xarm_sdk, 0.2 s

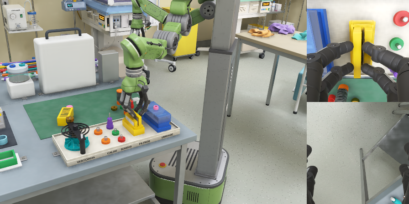R 443 -193 118, 0 0 -100, 1 100 0, 126, tips 18 -74 147, 18 74 147, -18 74 147, -18 -74 147. L 111 661 93, -3 -1 -100, 66 75 -2, 11, tips 18 13 145, 18 -14 147, -18 -14 146, -18 13 145. Base. Camera -294 1670 650, 28 -86 -43, -94 -33 3
right.set_servo_cartesian([442.7, -193.1, 117.6, -180.0, -0.2, 179.5])
right.set_gripper_position(850)
right.move_thumb(18.4, -73.8, 146.7)
right.move_index(18.4, 73.7, 146.7)
right.move_middle(-18.4, 73.7, 146.7)
right.move_ring(-18.4, -73.7, 146.7)
left.set_servo_cartesian([111.2, 660.6, 92.6, -178.7, -0.9, 138.5])
left.set_gripper_position(76)
left.move_thumb(18.1, 13.0, 145.4)
left.move_index(18.4, -14.2, 146.6)
left.move_middle(-18.4, -13.5, 146.4)
left.move_ring(-18.4, 13.1, 145.2)
base.move(0.0, 0.0, 0.0)

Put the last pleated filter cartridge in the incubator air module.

right.set_servo_cartesian([442.7, -193.4, 117.4, -180.1, -0.2, 179.5])
left.set_servo_cartesian([111.3, 658.8, 103.7, -179.9, -0.1, 138.5])
left.set_gripper_position(59)
left.move_thumb(18.1, 12.0, 145.4)
left.move_index(18.4, -12.2, 145.6)
left.move_middle(-18.4, -11.5, 145.4)
left.move_ring(-18.4, 12.3, 145.3)
base.move(0.0, -0.3, 0.0)
